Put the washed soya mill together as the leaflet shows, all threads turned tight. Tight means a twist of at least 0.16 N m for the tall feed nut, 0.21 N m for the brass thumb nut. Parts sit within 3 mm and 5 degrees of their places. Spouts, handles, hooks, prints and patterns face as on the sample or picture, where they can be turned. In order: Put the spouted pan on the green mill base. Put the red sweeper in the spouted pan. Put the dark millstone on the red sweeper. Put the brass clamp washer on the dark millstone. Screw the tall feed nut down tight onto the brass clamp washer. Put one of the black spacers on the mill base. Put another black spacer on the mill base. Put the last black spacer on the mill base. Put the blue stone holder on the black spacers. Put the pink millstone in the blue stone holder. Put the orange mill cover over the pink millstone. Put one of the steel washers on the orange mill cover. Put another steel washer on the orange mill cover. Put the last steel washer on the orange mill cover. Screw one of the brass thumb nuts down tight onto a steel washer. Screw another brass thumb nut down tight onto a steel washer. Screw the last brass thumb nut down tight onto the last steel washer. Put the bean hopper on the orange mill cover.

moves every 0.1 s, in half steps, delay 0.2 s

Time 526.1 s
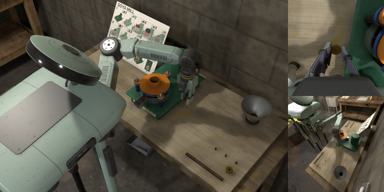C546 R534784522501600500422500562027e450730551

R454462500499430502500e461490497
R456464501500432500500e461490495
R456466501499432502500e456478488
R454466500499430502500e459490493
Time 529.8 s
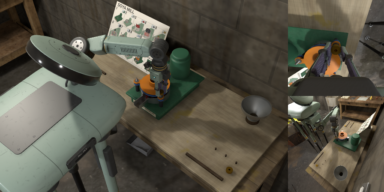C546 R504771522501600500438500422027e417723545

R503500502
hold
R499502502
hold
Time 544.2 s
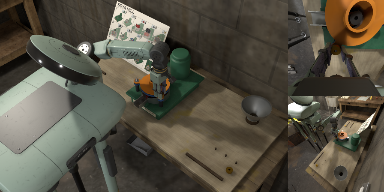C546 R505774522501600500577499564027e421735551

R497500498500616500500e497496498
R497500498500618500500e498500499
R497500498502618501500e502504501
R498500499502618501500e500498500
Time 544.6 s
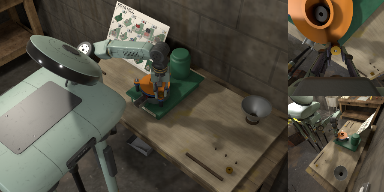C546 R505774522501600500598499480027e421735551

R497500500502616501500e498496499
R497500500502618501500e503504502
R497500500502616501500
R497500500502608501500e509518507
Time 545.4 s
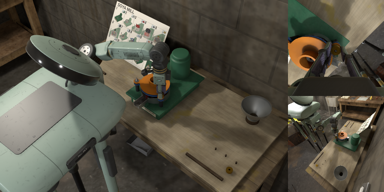C546 R505775522501600500484500401027e423739552

hold
R499500502500492500510
R499500502500450500508
R500500500500406500500e477446477
R498498499500384500500
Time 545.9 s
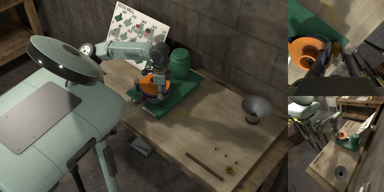C546 R505775522501600500485500401027e423738552

R500500500498384499500e482456478
R500500500498380499500e490476487
R500500500498382499500e497490495
R500500500500384500500e500500500
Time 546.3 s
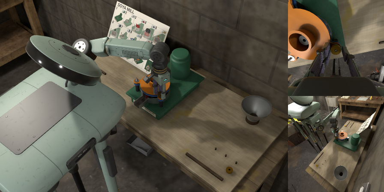C546 R504775522500600501560500420035e418727547

R500500500500382500500e502508504
R500500500498384499500e498500499
R500500500498380499500e497496498
R500500500500382500500e500498500
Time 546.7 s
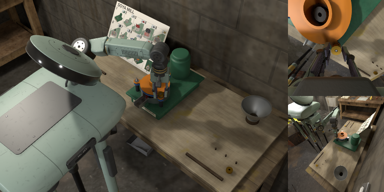C546 R504775522500600500600500497035e418726547

R500500500500384500500e502506504
R500500500500380500500e498498499
R500500500498382499500e497498498
R500500500498380499500e502504501
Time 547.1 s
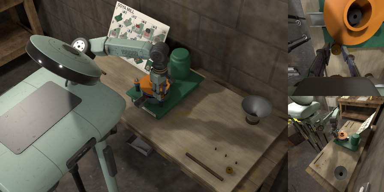C546 R504775522501600500565499576035e418726547

R500500500500384500500e500504503
R500500500500382500500e501492496
R500500500500382500500e500494497
R500500500500382500500e500504503
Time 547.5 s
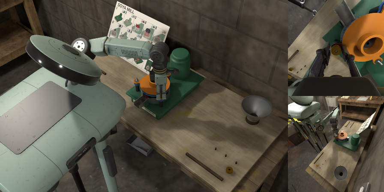C546 R504775522501600500481500598035e418726547

R500500500498382499500e499504502
R500500500498382499500e500506503
R500500500500382500500e501496498
R500500500499384502500e501496498
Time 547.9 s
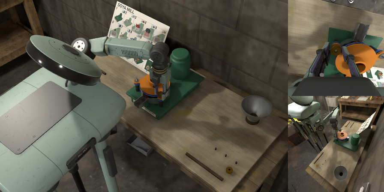C546 R504775522501600500411500546035e418726546

R500500500500398500465e500500500
R500500500500480500500e507524513
R500500500500570500500
R500500500500610500500
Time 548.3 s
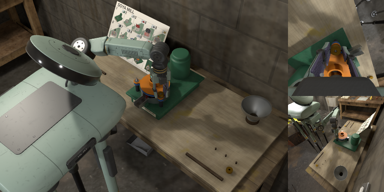C546 R504775522500600501407500464035e418725546

R498500499502620501500e515536517
R498500499502620501500e505508504
R498500499500618500500e500502500
R498500499499618502500e502504501
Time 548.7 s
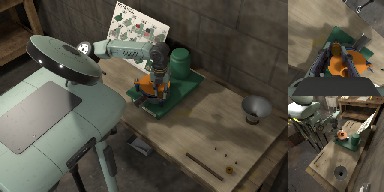C546 R505775522501600501405500531027e421735551

R498500499502620501500e500498500
R498500499502620501500e500498500
R498500499502620501500e503504502
R498500499502618501500e501498498
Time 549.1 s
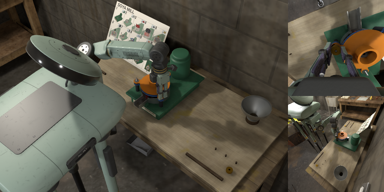C546 R504775522501600500464500593027e421735551

R498500499502616501500e500492497
R498500499502618501500e498490496
R498500499502618501500e500496500
R498500499502616501500e498496499
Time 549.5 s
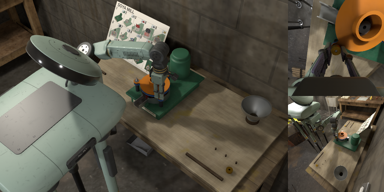C546 R504775522501600500551500586027e421736551

R498500499500618500500e497494498
R498500499500620500500e500502500
R498500499500618500500e502504501
R498500499500616500500e498496499
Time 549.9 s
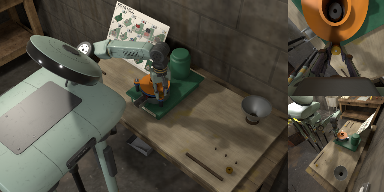C546 R505775522500600500599500514027e421735551

R498500499501616498500e500500500
R498500499501616498500e500508503
R498500499500620500500e498498499
R498500499502618501500e506512505
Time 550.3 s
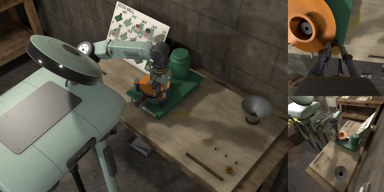C546 R505775522500600500573500432027e421735551

R498500499502612501500
R498500499500566500500
R498500499500524500500
hold
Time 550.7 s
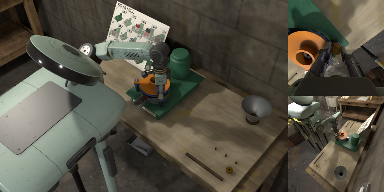C546 R505775522501600500493500400027e423740553

hold
R498500499500450500510e486468489
R498500499500400500508
R498500499500384500500
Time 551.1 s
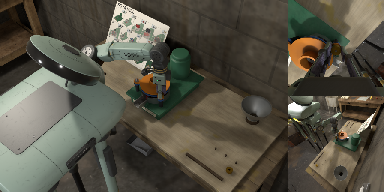C546 R505775522501600500483500402027e424742554

R500500500500386500500e476436469
R500500500498386499500e485458478
R500500500498386499500e492484491
R500500500498384499500e498498499
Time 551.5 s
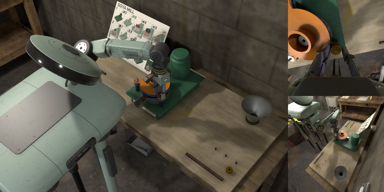C546 R504775522500600501560500420035e419728548

R500500500500382500500e502504501
R500500500500384500500e502506504
R500500500498386499500e498498499
R500500500498384499500e497492495
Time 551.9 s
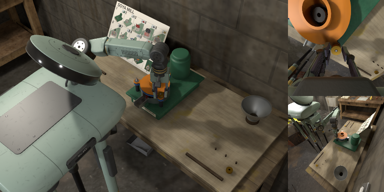C546 R504775522500600500600500495035e418727547

R500500500500382500500e500500500
R500500500500382500500e503510505
R500500500500386500500e502502501
R500500500498384499500e498494496
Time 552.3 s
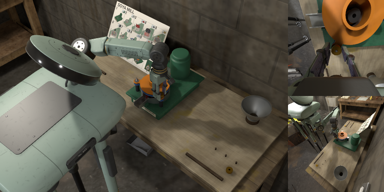C546 R504775522501600500568499574035e418726547

R500500500498382499500e498498499
R500500500500386500500e500500500
R500500500500384500500e502502501
R500500500500384500500e500500500
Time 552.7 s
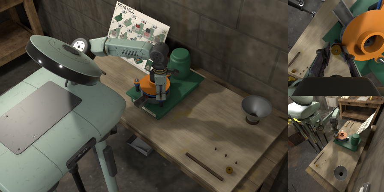C546 R504775522501600500487500599035e418726547

R500500500500384500500e502500501
R500500500498382499500e500500500
R500500500498384499500e500502500
R500500500499384502500e500498500
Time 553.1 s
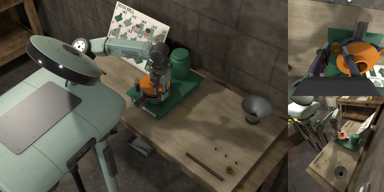C546 R504775522500600501415500553035e418726547

R500500500500382500500e503502502
R500500500500384500500e496486492
R500500500500400500465e493476487
R500498500500482500500e502512507
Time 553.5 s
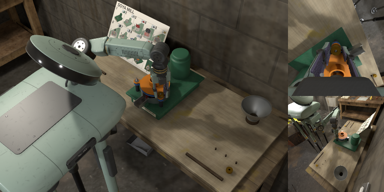C546 R504775522500600501405500468035e418726547

R500500500500570500500
R500502500500610500500
R498502499500618500500e514546521
R498502499500616500500e510526510
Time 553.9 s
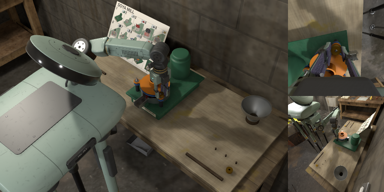C546 R505775522500600500412501453028e419729548

R498502499502618501500e505508504
R498502499502620501500e500498500
R498502499502618501500e500500500
R498502499502620501500e502504501
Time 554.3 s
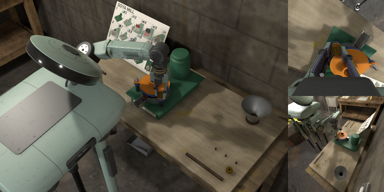C546 R505775522501600501408501539027e421735551

R498502499502616501500e500496497
R498502499502616501500e500494497
R498502499502618501500e502502501
R498502499502620501500e502500501
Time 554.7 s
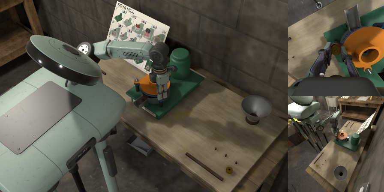C546 R504775522501600500472500596027e421735551

R498502499502618501500e501494498
R498502499502618501500e503500500
R498502499502620501500e503500500
R498502499502618501500e500494497
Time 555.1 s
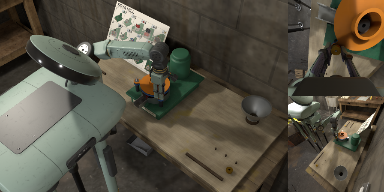C546 R504775522501600500556500583027e421735551

R498502499502616501500e500498500
R498502499500618500500e502504501
R498502499500610500500e497494498
R498502499500568500500e494488495
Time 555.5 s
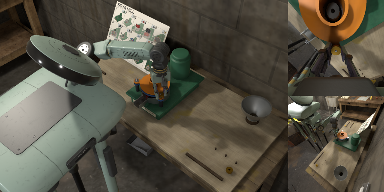C546 R505775522500600500600500509027e421735551

R498502499500526500500
hold
hold
R498500499500516500500
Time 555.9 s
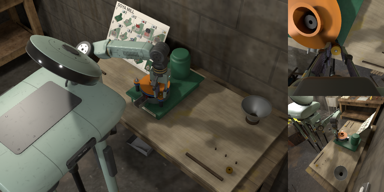C546 R505775522500600500591499458027e421734551

R498500499500530500500
R498500499500524500500
hold
hold
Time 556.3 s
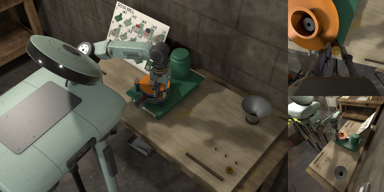C546 R505775522500600500586499448027e421736551

R498500499500504500510
R498500499500504500509
hold
R500500500500500500500
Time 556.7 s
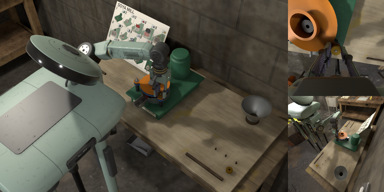C546 R504775522500600500584500445029e422736552

hold
hold
R500486500
R500468500
R495446503500496500500
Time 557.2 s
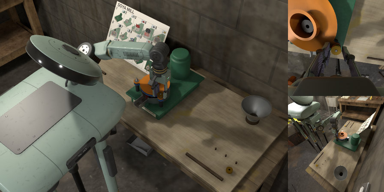C546 R504775522501600500583499445036e422736552

R485436509500488500500
R465454521500470500500
R446484533500454500508
R430502544499440502500e412492466
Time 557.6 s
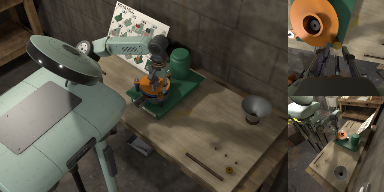C546 R503764523501600500586499448036e421732550

R420510549499432502500e402496456
R416514551500428500500e403504452
R418514552500428500500e411504448
R418516552499430502500
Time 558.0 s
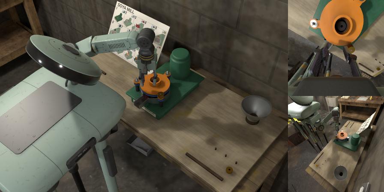C546 R488763532501600500599499489044e402730542

R414518554500428503500
R414522554500426503500
R418524552500428500500
R418530552500428500500
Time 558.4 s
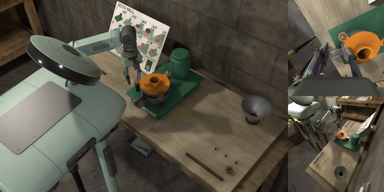C546 R469767544501600499590500544044e383732530

R416532551500430503500e453500443
R415536553500428503500e459498445
R418538552502428501500
R415540553502428501500
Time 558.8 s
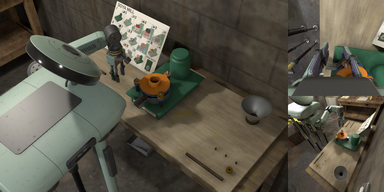C546 R451774555501600499553501585044e371734518

R416540551502430501500
R418540552500428500500
R417540554500428500500
R417540554502430501500
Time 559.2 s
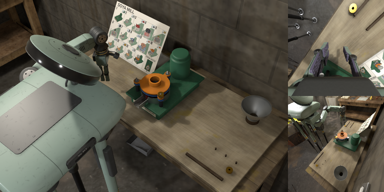C546 R432782567501600499501501600044e365735508

R416540551500430503500
R428538545502438501500
R443538537502450501500
R467536522502470501500
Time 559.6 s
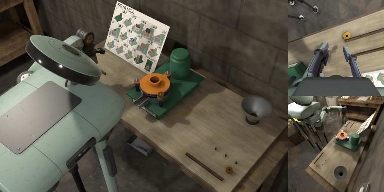C546 R413791578501600499448501586044e362737505

R489532511502488501500
R499520504
hold
hold
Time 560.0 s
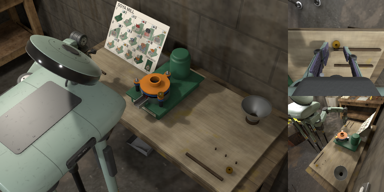C546 R405799584501600500428501569044e361740505

hold
R501506498
R500518497
R498532499
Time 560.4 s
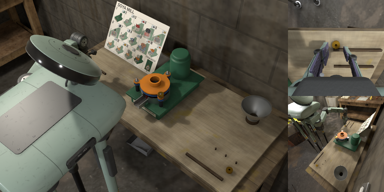C546 R405800584500600500428500570044e361741505

R500540500
R500534500
R500524500502500501460
R500510500502500501460
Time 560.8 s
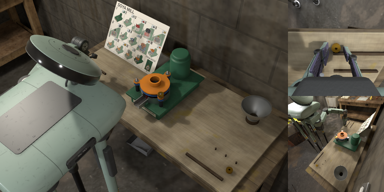C546 R405807584500600500428500570044e360743505

R500504500500500500460
R500502500500500500461
hold
hold
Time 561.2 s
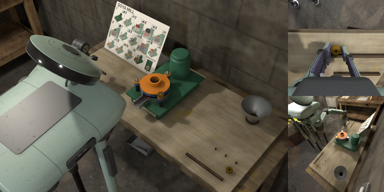C546 R405810584500600500428500570028e360745505

hold
hold
R500486500
R503468500500498500500
